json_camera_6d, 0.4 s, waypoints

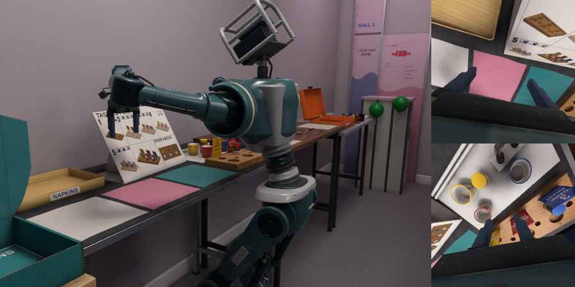R 16 -88 1850, 0 98 18, 89 -8 44, 47. L -333 -43 1365, -1 98 19, 52 -16 84, 110. Base. Camera 1263, 0 -98 -19
{"right": {"position": [0.016, -0.088, 1.850], "rotation": [-0.446, -0.165, 0.880, 0.895, -0.078, 0.440], "gripper": 0.047}, "left": {"position": [-0.333, -0.043, 1.365], "rotation": [-0.857, -0.102, 0.505, 0.515, -0.160, 0.842], "gripper": 0.110}, "base": [0.000, 0.000, 0.000]}

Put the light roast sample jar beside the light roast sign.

{"right": {"position": [-0.053, -0.091, 1.904], "rotation": [-0.458, -0.165, 0.874, 0.889, -0.083, 0.450], "gripper": 0.047}, "left": {"position": [-0.333, -0.043, 1.365], "rotation": [-0.857, -0.102, 0.505, 0.515, -0.161, 0.842], "gripper": 0.110}, "base": [0.000, 0.000, 0.000]}
